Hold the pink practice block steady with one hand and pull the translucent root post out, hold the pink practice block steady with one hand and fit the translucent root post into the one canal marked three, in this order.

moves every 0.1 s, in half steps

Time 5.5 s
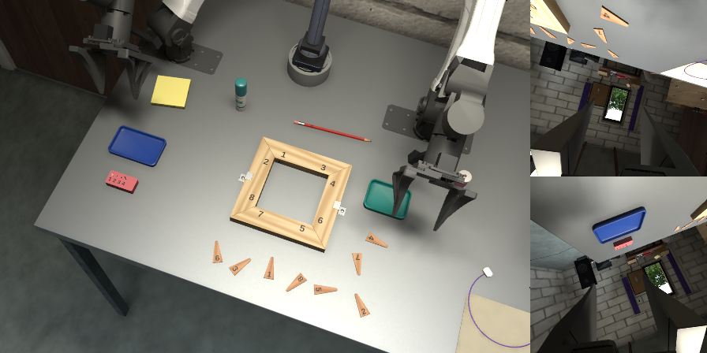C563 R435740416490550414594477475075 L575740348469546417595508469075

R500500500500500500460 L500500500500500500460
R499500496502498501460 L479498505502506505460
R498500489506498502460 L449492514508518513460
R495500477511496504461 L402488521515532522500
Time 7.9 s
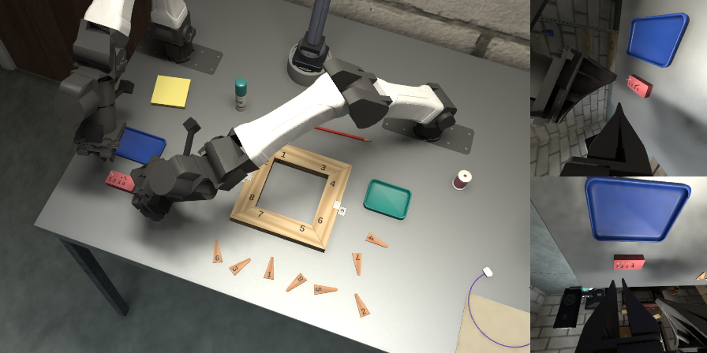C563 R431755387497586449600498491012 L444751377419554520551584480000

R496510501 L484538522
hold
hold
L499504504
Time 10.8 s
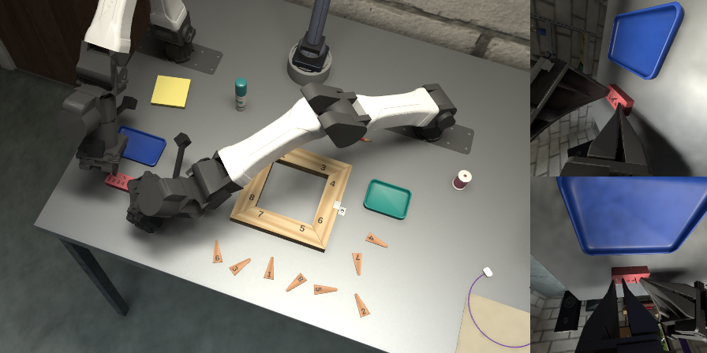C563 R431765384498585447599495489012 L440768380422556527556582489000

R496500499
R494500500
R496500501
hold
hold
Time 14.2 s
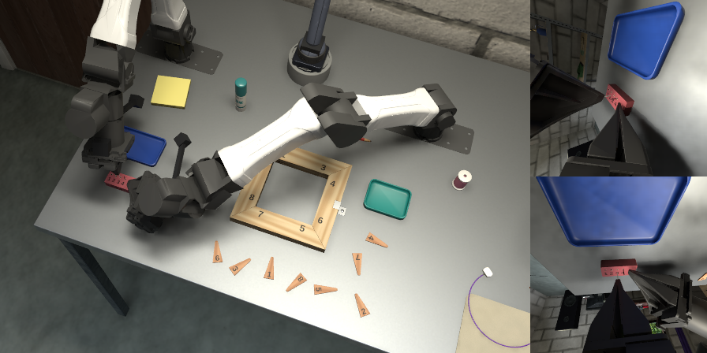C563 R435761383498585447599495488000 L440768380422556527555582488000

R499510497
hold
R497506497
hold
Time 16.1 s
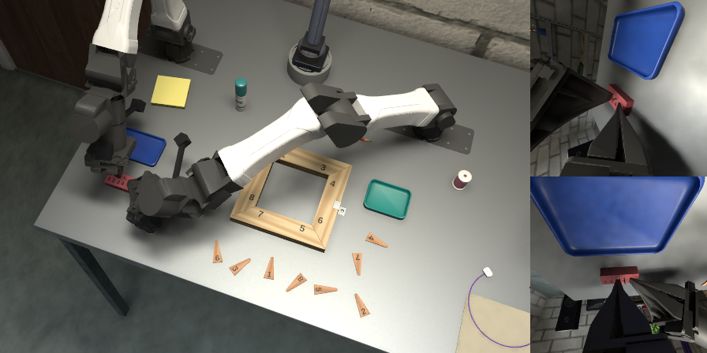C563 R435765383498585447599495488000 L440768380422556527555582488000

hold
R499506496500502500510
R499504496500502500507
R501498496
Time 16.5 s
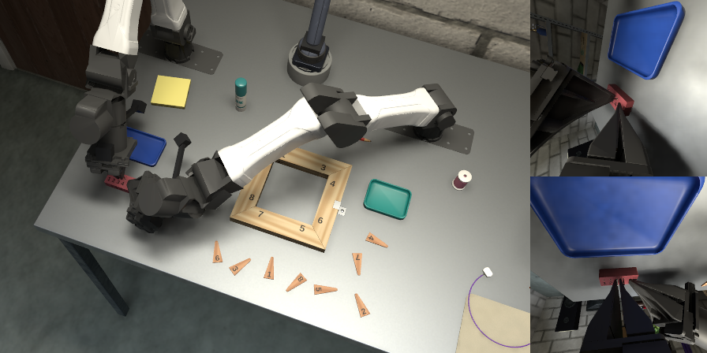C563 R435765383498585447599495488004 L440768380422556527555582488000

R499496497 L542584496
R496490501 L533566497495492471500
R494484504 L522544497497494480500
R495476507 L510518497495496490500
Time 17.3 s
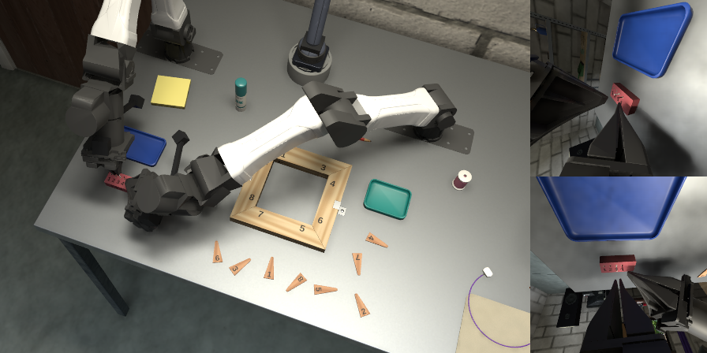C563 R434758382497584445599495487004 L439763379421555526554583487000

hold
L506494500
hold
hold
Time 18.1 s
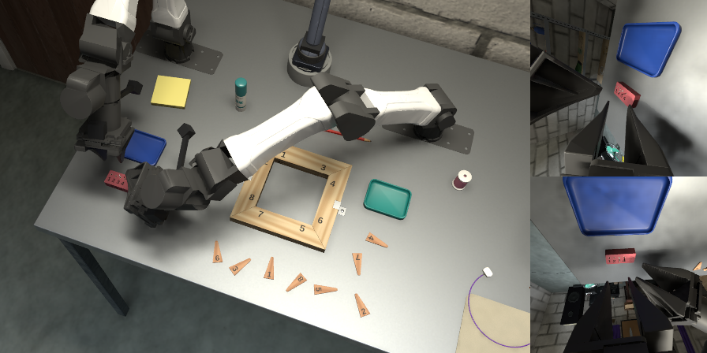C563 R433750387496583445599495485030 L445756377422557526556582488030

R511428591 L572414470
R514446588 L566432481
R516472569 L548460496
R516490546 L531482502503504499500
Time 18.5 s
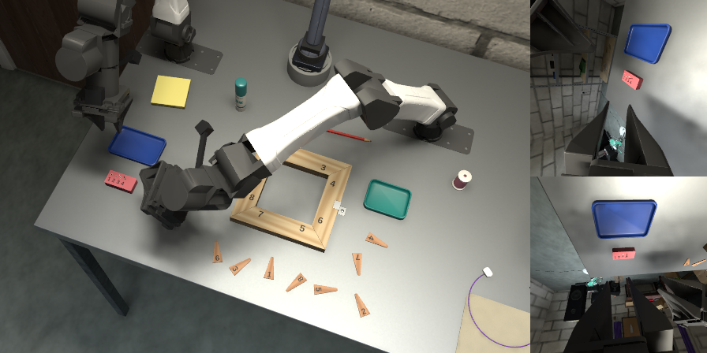C563 R434741397495583445599496485030 L453746373421557524556582488030

hold
hold
hold
hold
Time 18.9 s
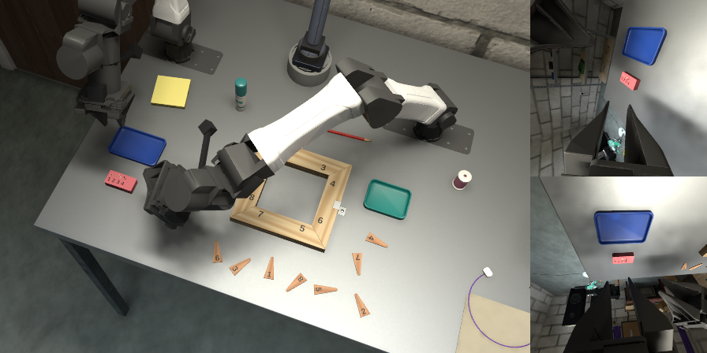C563 R435741399497585447599495486030 L454746373422557525556582488030

hold
hold
hold
hold
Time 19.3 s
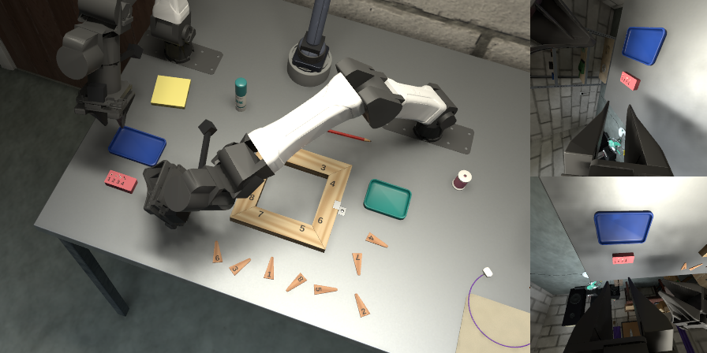C563 R435741399497585447599495486030 L454746373422557525556582488030

hold
hold
hold
hold
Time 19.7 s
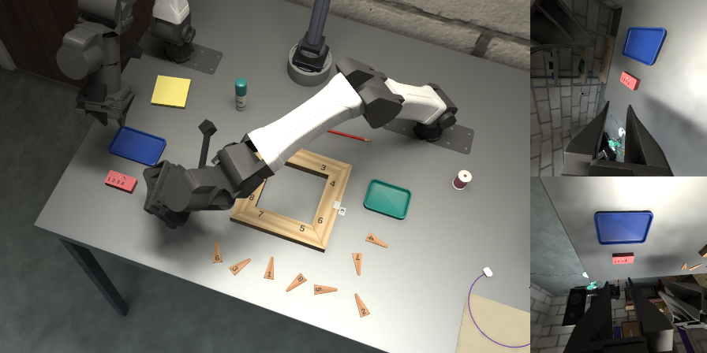C563 R435741399497585447599495486030 L454746373422557525556582488030

done
